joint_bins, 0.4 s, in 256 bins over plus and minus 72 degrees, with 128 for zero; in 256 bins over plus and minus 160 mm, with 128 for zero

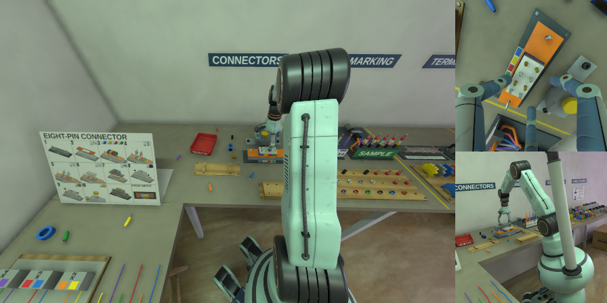R joints 52 24 93 9 57 -11, 306 -404 89, -2 0 -100, 69 -72 -1, 72, tips 0 -44 147, 37 22 146, -37 22 147. Torso joints 157. Base. Head -45 45. Camera 39 154 609, 50 -50 -71, -70 -71 0

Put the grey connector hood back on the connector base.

128 148 88 128 147 131 170 128 119 128 136 133 128 120 132 128 128 128 128 128 128 128
